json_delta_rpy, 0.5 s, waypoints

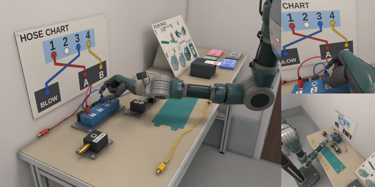R 607 -155 85, 75 36 -55, 63 -64 44, 10, tips 15 29 125, 16 65 126, 6 44 73, -10 40 66, -22 39 59. Base. Camera 232 612 488, 26 -87 -43, -96 -29 0

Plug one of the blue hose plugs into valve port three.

{"arm": {"position": {"x": 0.6, "y": 2.1, "z": -1.1}, "rotation": {"roll": 0.1, "pitch": 0.0, "yaw": 0.0}, "grip": 0.02, "thumb": {"thumb_x": 0.0, "thumb_y": 6.0, "thumb_z": 0.0}, "index": {"index_x": 0.0, "index_y": -6.3, "index_z": 0.0}, "middle": {"middle_x": 0.2, "middle_y": -0.1, "middle_z": 0.8}, "ring": {"ring_x": -0.1, "ring_y": -0.2, "ring_z": -0.3}, "little": {"little_x": 0.3, "little_y": 0.1, "little_z": 0.1}}, "base": {"forward": 0.1, "left": -0.1, "turn_left": 0.0}}
